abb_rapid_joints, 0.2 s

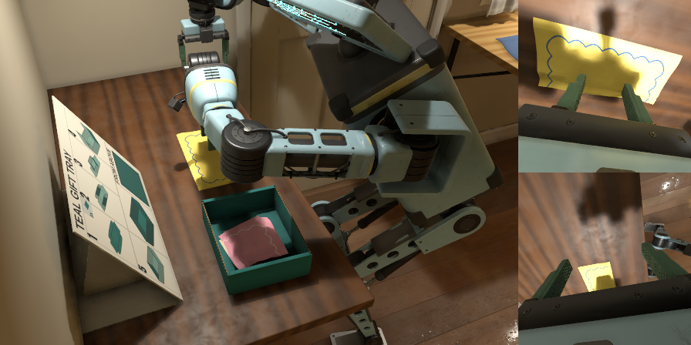R joints 143 52 -86 105 105 -104 -49, 500 -269 162, 0 0 -100, -97 -25 0, 109. L joints 130 7 -87 88 94 -94 -84, 497 -37 60, 0 1 -100, 26 -97 -1, 57. Torso joints 265. Base. Camera 473 998 823, -8 -76 -65, -100 9 2
T_ROB_R: MoveAbsJ [142.7,51.9,-86.1,104.9,104.7,-103.6,-49.1], vmax, fine, tool0;
T_ROB_R: g_MoveTo 108.8;
T_ROB_L: MoveAbsJ [129.5,6.6,-86.6,87.5,93.6,-94.3,-83.6], vmax, fine, tool0;
T_ROB_L: g_MoveTo 56.9;
Set_torso [264.9];
Set_base [0.0,0.0,0.0];

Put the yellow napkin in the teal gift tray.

T_ROB_L: MoveAbsJ [128.1,6.7,-87.5,87.7,92.2,-93.3,-83.7], vmax, fine, tool0;
Set_base [-0.1,0.1,0.0];
